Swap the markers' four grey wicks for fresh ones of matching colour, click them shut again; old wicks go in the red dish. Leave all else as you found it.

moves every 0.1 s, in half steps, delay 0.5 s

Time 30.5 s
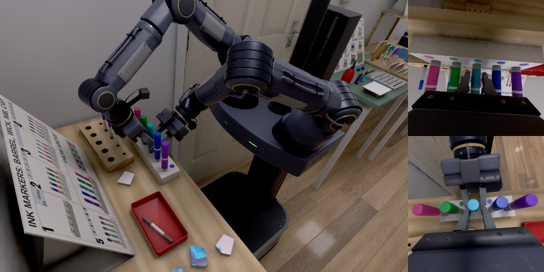C540 R472637399544584532558500419023e486544432 L471645399434557452559499419028e530557375

R504488502
R504476502
R504468500
R501462498
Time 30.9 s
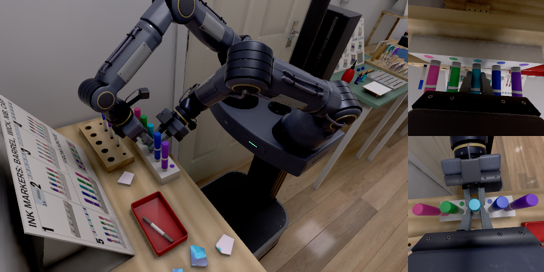C540 R472637399544584532558500419019e485544433 L471645398433557452559500419019e530557374

R502442501 L503500499
R496424505 L503498499502500501514
R470428524499500502500 L503498499500500500509
R437448548498500504500
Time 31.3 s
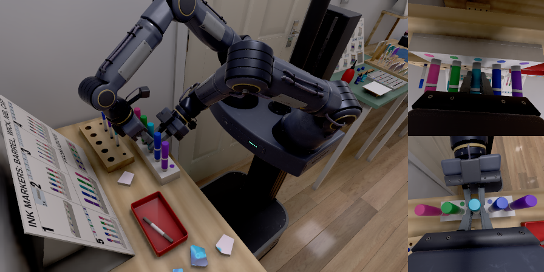C540 R472635399544584532558500419019e486543433 L471644399433557451559500419019e530557375

R414472565496500505500 L502500501500500500500
R402486572496500505500
R397492574498500505500
R403492570497500507500 L502494501
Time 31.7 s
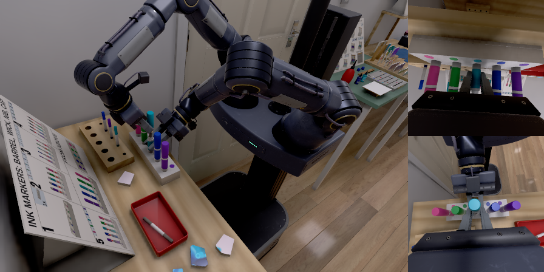C540 R471623399544584532558500419019e488538436 L471645398433557452558500419019e530557374

R418492562498500505500 L502472501
R436494550498500505500 L502448501
R465498528 L502438501
L503442499
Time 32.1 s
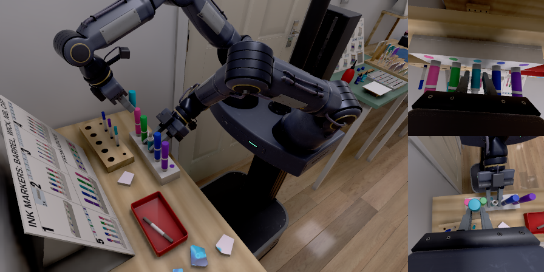C540 R454615412542586529558499419019e483537444 L471645398433557452558500419028e530557374

L503466499
hold
L502498501
hold
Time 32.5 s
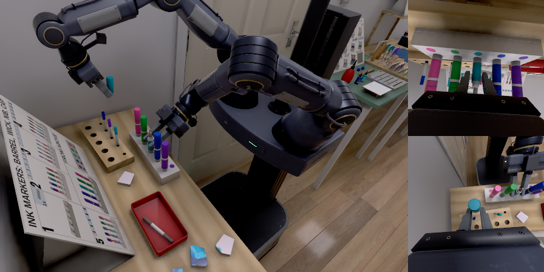C540 R435614425539588527558499419019e477542449 L470639399433557452558500419028e532553374

L503498499500500500472
hold
hold
hold
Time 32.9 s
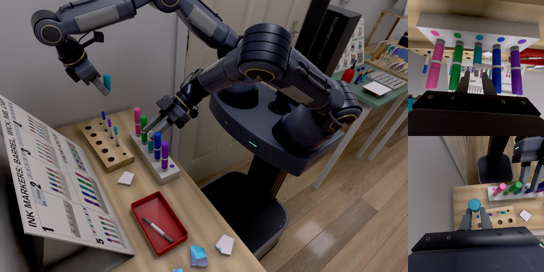C540 R433614426538588527558500419019e476543450 L470632399433557452558500419028e535548373

hold
hold
hold
hold
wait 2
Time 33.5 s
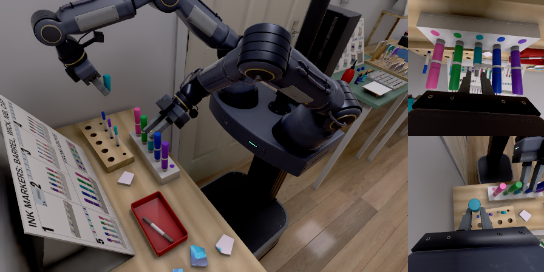C540 R433614426538588527558500419019e476543450 L470632399434557452558500419015e535548373

L504492502
L503460499
L503422499e534458487
L504398500e546446485
L500392496499502497500e551446483
L481416474497510481500
L466448450496520461500
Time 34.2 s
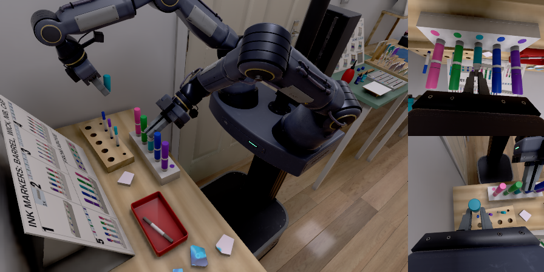C540 R433614426538588527558500419019e476543450 L470631399434557452558500419008e535547373

L467488431493526451500
L480522423493530447500
L498544422492532448500e497538453
L509550421491534448500e494544456
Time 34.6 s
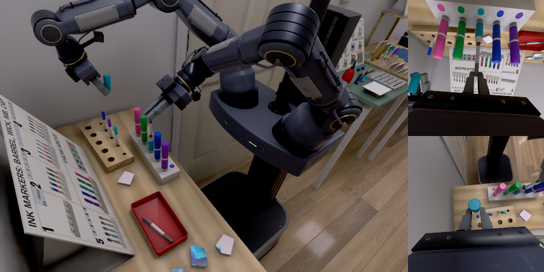C540 R433614426538588527558500419019e476543450 L470612398434558452558499418008e545536370

L520556421487536446500e490544465
L525556424487536446500
L533556421486536448500
L538556420483536449500
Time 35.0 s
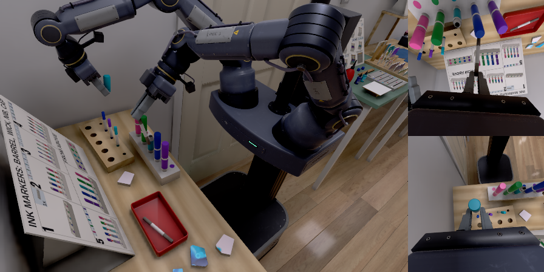C540 R433614426538588527558500419019e476543450 L464608385449576460539479410008e551536361

L540556421483534451500
L541554424482532452500e481542489
L538544436485528460500
L530532452489522471500
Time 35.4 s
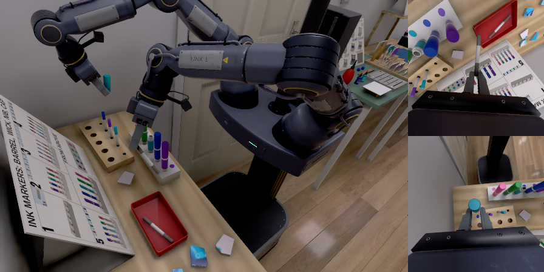C540 R433614426538588527558500419019e476542450 L468621366476590464497462407008e549547352

L515514476494512484500
hold
L502498501
hold
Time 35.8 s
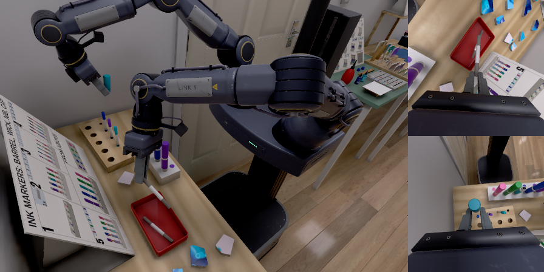C540 R433614426538588527558500419019e476542450 L475632351497590457465459416008e546553350

hold
hold
L502522495499496502500
L503544488499494502500
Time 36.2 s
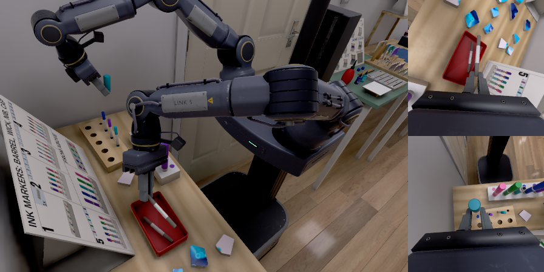C540 R433614426538588527558500419019e476542450 L479637344506588453450461422008e545556350

L503550488498496499500
L502544495500498500500
L503542499e489532495
L504536500500500500515
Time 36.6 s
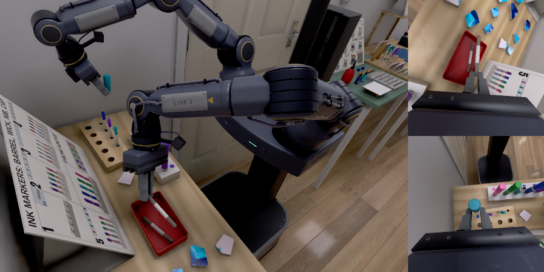C540 R433614426538588527558500419019e476542450 L479637344505588453451461422008e545556350

L502520501500500500514
L502506501
hold
hold
